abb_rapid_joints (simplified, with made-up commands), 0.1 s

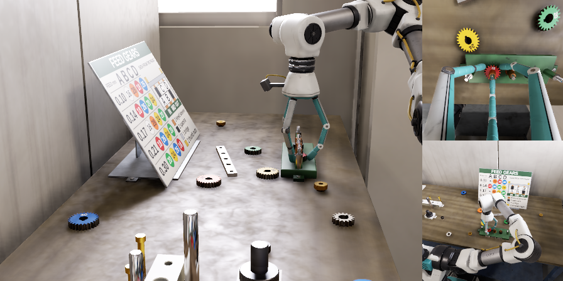R joints 13 121 17 123 -57 83 -24, 406 -285 928, 0 0 -100, -48 -88 -1, 38, tips 0 -26 199, 22 13 199, -23 12 199. Torso joints 156. Base. Camera 429 957 1324, 14 -95 -28, -99 -15 -1
MoveAbsJ [12.8,121.3,16.8,123.5,-57.2,82.8,-24.2], v10, fine, tool0;
g_MoveTo 38.4;
Set_thumb [0.0,-25.8,199.0];
Set_index [21.6,12.8,199.3];
Set_middle [-22.7,12.5,199.2];
Set_torso [156.4];
Set_base [0.0,0.0,0.0];

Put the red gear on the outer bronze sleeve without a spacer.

MoveAbsJ [14.4,122.4,18.3,121.5,-54.6,85.5,-25.3], v80, fine, tool0;
g_MoveTo 43.0;
Set_thumb [0.0,-28.2,199.0];
Set_index [24.0,13.6,199.1];
Set_middle [-25.2,14.0,199.2];
Set_base [0.0,-0.1,0.0];
